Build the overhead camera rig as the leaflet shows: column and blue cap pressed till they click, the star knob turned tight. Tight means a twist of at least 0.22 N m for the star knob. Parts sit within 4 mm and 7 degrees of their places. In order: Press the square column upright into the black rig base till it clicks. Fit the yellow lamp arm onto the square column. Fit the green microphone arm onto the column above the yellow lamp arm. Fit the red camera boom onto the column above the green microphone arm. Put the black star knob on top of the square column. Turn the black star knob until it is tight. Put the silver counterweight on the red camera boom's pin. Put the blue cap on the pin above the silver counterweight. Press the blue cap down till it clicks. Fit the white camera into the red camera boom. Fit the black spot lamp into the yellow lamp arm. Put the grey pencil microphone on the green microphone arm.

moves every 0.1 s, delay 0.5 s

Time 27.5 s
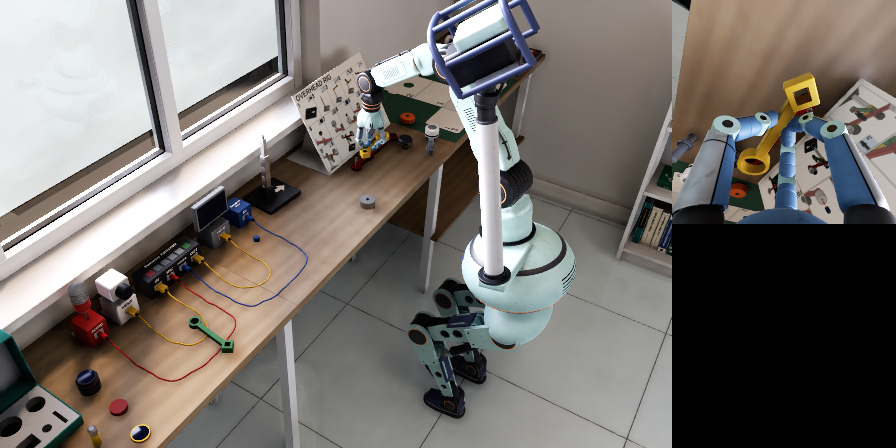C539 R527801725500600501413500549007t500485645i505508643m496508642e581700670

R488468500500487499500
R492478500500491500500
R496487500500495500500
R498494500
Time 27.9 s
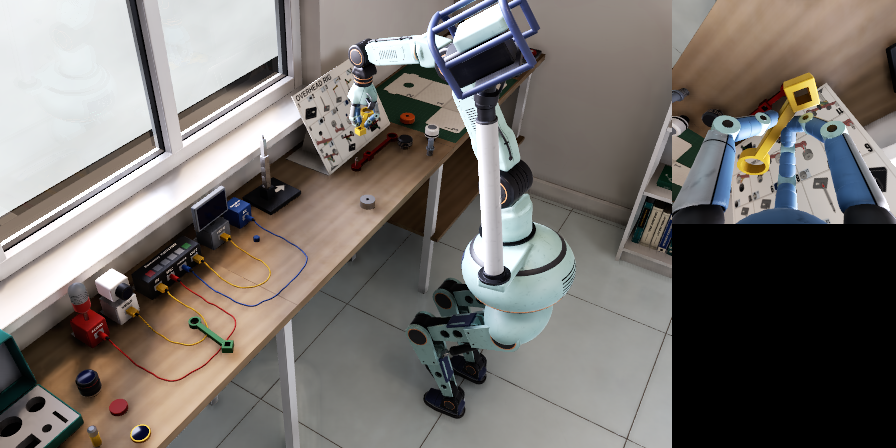C539 R520779725499600501402499520007t500485645i505508643m496508642e583698667

hold
hold
hold
hold
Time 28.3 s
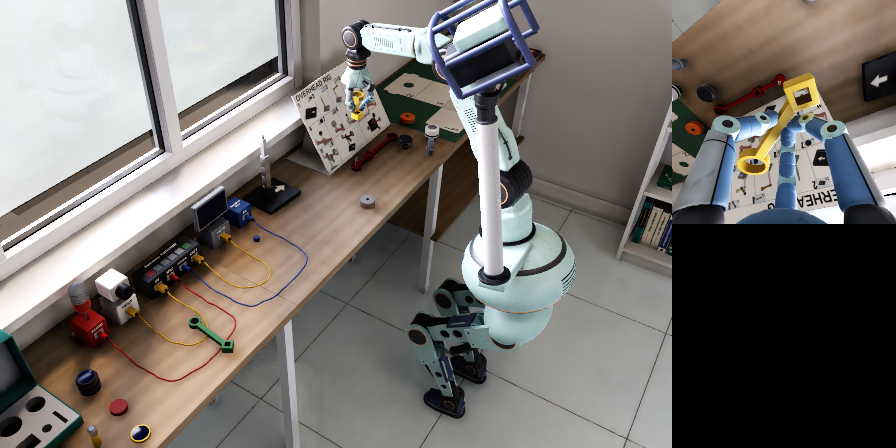C539 R515766725500600501400500502007t500485645i505508643m496508642e581699667

B502503500
B505508500
B508513500
B512518500
B515523501
B517527501
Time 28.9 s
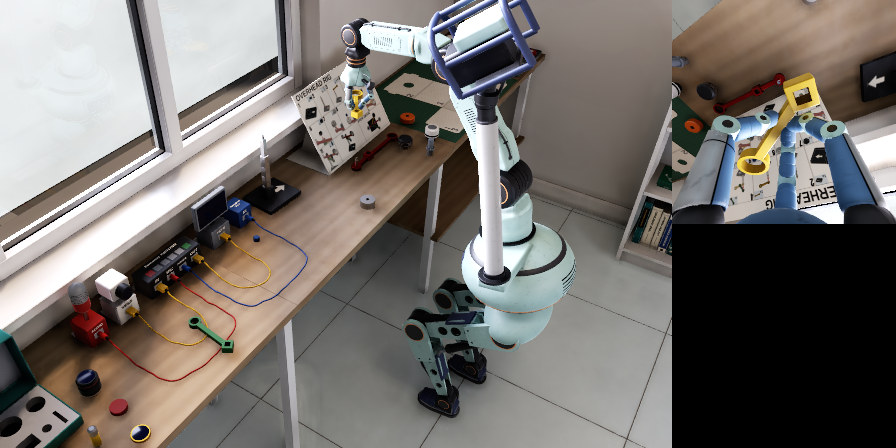C539 R515765725500600501400500502007t500485645i505508643m496508642e581699668

B519531501
B520533500
B522535500
B523535501
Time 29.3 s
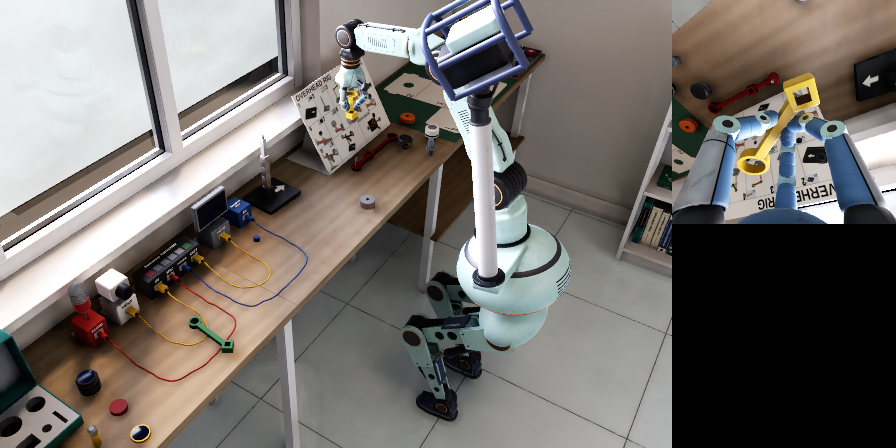C539 R510765723500600501400500502007t500485645i505508643m496508642e575699665

B522535501
B522535501
B521533500
B520531500
